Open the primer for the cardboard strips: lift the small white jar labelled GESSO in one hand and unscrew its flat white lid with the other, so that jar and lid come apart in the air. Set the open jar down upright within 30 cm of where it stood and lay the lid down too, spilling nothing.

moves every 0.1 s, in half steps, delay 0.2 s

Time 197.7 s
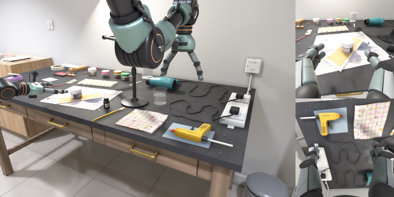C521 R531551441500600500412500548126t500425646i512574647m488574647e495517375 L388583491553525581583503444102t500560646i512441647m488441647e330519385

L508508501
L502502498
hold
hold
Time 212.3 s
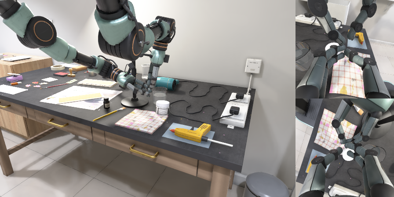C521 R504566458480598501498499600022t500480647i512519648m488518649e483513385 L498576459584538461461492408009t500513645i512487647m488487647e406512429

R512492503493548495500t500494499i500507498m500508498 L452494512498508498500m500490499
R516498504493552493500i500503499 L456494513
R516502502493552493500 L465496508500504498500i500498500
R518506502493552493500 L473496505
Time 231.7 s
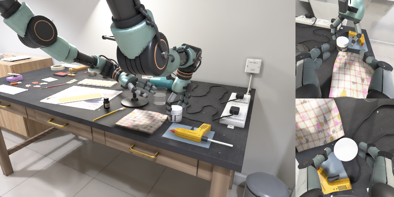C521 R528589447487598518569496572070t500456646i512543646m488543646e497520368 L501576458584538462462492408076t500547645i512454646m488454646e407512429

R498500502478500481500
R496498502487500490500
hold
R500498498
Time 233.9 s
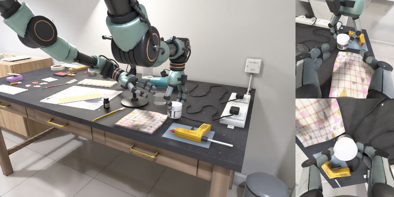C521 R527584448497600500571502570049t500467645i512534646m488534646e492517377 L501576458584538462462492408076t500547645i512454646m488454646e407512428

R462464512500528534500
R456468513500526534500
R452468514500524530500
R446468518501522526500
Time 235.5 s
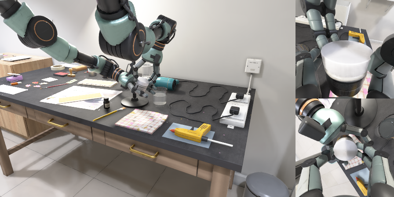C521 R494563462462592508583530546049t500467645i512534646m488534646e484514384 L501576459584538462462492408076t500547645i512454646m488454646e407512428

R498496500 Lt500495500i500506500m500505500
R496494502
Lt500495500m500505500
Lt500495500i500505500m500505500
Lt500495500i500505500m500505500
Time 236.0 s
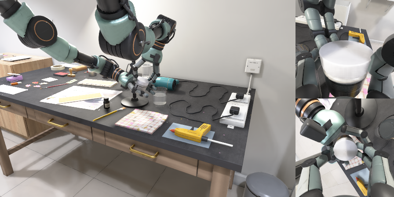C521 R493562462462592508583530546049t500467645i512534646m488534646e484513385 L501576459584538462462492408068t500543645i512459646m488458646e407512428

Lt500495500i500505500m500505500
Lt500495500i500505500m500505500
Lt500495500i500505500m500505500
Lt500495500i500505500m500505500
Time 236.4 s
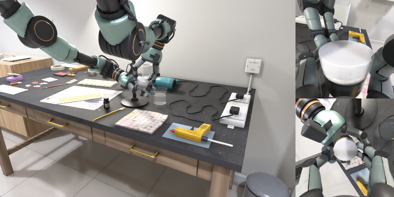C521 R493562462462592508583530546049t500467645i512534646m488534646e483513385 L501576459584538462462492408057t500538645i512464646m488463646e407512428

Lt500495500i500505500m500505500
Lt500495500i500505500m500505500
Lt500495500i500504500m500505500
Lt500495500i500504500m500505500
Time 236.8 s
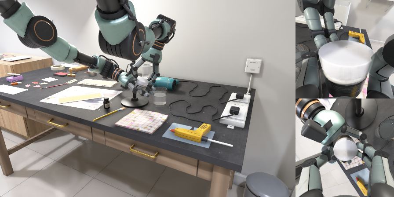C521 R493562462462592508583530546049t500467645i512534646m488534646e483513385 L501576459584538462462492408046t500532645i512469646m488468647e407512428

Lt500495500i500504500m500505500
Lt500495500i500504500m500505500
Lt500495500i500504500m500505500
Lt500495500i500504500m500505500
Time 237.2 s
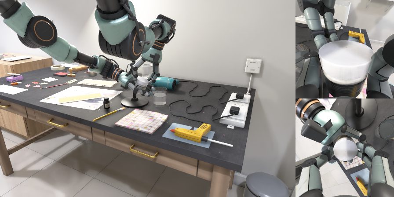C521 R493562462462592508583530546049t500467645i512534646m488534646e483513385 L501576459584538462462492408035t500526645i512474646m488474647e407512428

Lt500495500i500504500m500505500
Lt500495500i500504500m500505500
Lt500495500i500504500m500505500
Lt500495500i500504500m500505500
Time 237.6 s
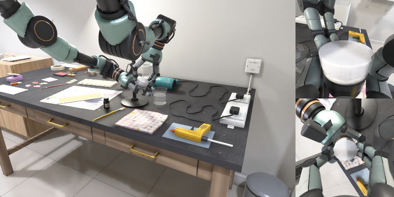C521 R493562462462592508583530546049t500467645i512534646m488534646e483513385 L501576459584538462462492408023t500520645i512479646m488480647e407512428

Lt500495500i500504500m500505500
Lt500495500i500504500m500505500
Lt500501500i500504500m500505500
Lt500502500i500504500m500505500
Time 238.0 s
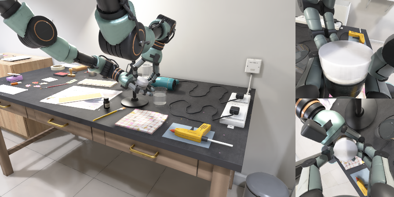C521 R493562462462592508583530546049t500467645i512534646m488534646e483513385 L501576459584538462462492408012t500514645i512483646m488486647e407512428

Li500504500m500501500
Li500504500m500499500
Li500504500
Li500504500
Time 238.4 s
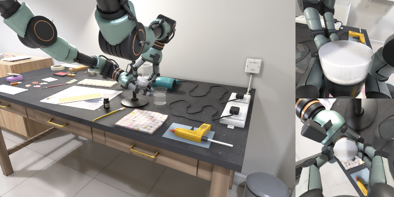C521 R493562462462592508583530546049t500467645i512534646m488534646e483513385 L501576459584538462462492408010t500515646i512488646m488489647e407512428

Lt500495498i500502499m500504499
Lt500484493i500510496m500513495
R498496498502494500500 Lt500475486i500517491m500520490
R498496498506484499500 Lt500477487i500519490m500519490
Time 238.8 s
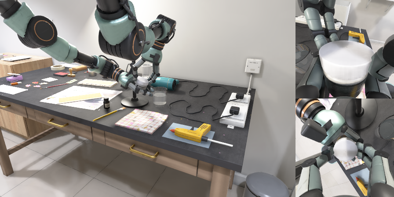C521 R493562462462592508583530546049t500467645i512534646m488534646e483513385 L501576459584538462462492408006t500513645i512491646m488490646e407512429

R498498498510476497500 Lt500484492i500516492m500515493
R498498498512470497500 Lt500486493m500513494
R498496496512466497500 Li500513494
R498496498514464498500 Lt500485492
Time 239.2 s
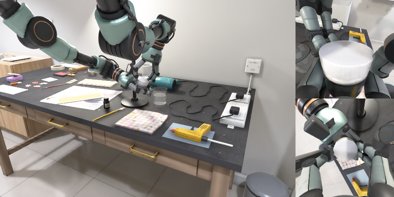C521 R493562462462592508578527557049t500468645i512534646m488534646e483513385 L501576459585538463463492407000t500503640i512498642m488498642e407512428

R498496498512472499500
hold
hold
hold
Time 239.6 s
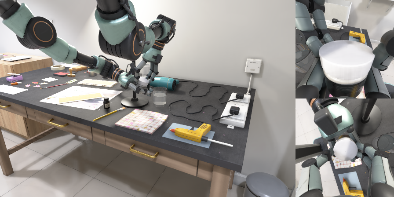C521 R494562462462592508565521573049t500468645i512534646m488534646e484513385 L501576459585538463463492407000t500503640i512498643m488499643e407513428

R498498498504486498500
R498498498510476497500
R498496498512470497500
R498496498514466498500 Li500514493m500513494
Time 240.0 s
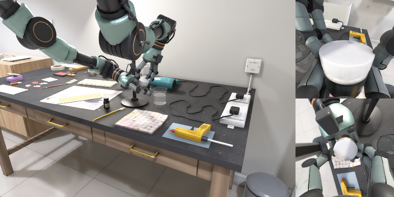C521 R494562462462592507562519576049t500468645i512534646m488534646e484513385 L501576459585538464464493407000t500503640i512498643m488498643e407513427

R498496498514464498500
R498498498514464498500
R498498498510476499500
hold
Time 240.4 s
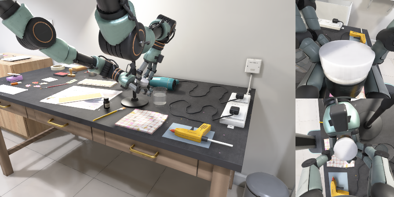C521 R494562462462592508544511589049t500468645i512534646m488534646e484513385 L501576459585538464464493407000t500504640i512498643m488498643e407513427

hold
R498496498506484499500
R498496498510470497500
R500498498515464496500
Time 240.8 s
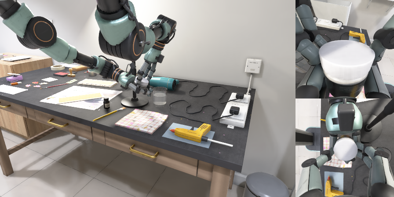C521 R494562462462592508537508592049t500468645i512534646m488534646e484513385 L501576459585538463463492407000t500504640i512498643m488498643e407512428

R500498498517462496500
R500498498514464498500 Lt500485493m500514493
R498498498512468497500 Lt500489495i500511495m500511495
R498498498508480497500 Lt500496498i500504498m500504498
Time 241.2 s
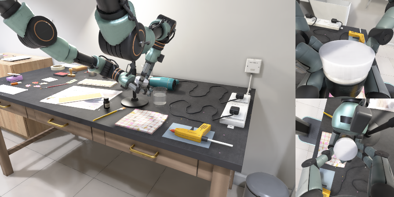C521 R494562462462592508513497599049t500467645i512534646m488533646e484514385 L501576459584538462462492408000t500504640i512498643m488498643e407512428

R498498498504492498500 Lt500501500i500499500m500499500
Lt500502500i500498500m500498500
Lt500503500i500497500m500497500
Rt500530490i500474493 Lt500503500i500497500m500496500
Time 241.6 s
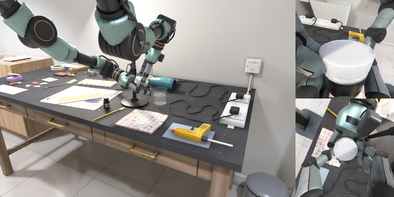C521 R494562462462592508501492600049t500467645i512534646m488534646e483514385 L501576459584538462462492408000t500505641i512496643m488497643e407512429

Lt500516503i500483502m500482502
Lt500530503i500474502m500470502
Lt500538502i500466502m500468502
Lt500524501i500474501m500476501
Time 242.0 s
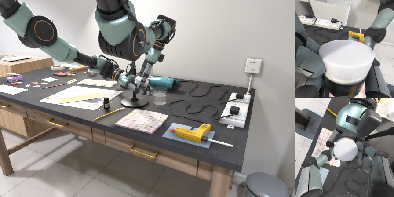C521 R494562462462592508501492600049t500467645i512534646m488533646e484514385 L501576458584538462462492408012t500515643i512487644m488486645e407512429

Lt500510501i500485501
hold
R500498498500502500500
R502500496494514499500
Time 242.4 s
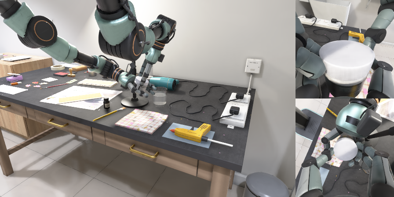C521 R494562462462592508501492600049t500467645i512534646m488533646e484514385 L501576459584538462462492408069t500544645i512458646m488458646e407512428

R509502493486530498500
R515504490478548495500
R522508487473560493500
R526512485471570492500
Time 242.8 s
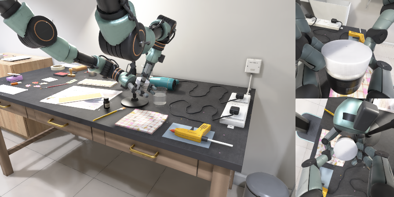C521 R495563462464593507515498599049t500467645i512534646m488533646e484514384 L501576459584538462462492408070t500544646i512457647m488457646e407512428

R528512485471574490500
R526510487469588490500
R522508488467600492500
R515506492468608494500
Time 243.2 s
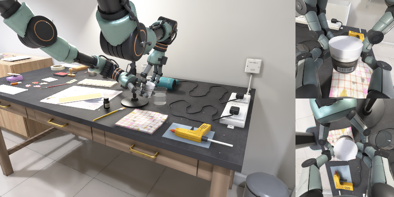C521 R501566459472596503562515577049t500467645i512534646m488533646e484514384 L501576459584538462462492408070t500544646i512457647m488457646e407512428

R511502495470612496500
R504500498472614499500
R502498500472614501500
R500498500474614501500
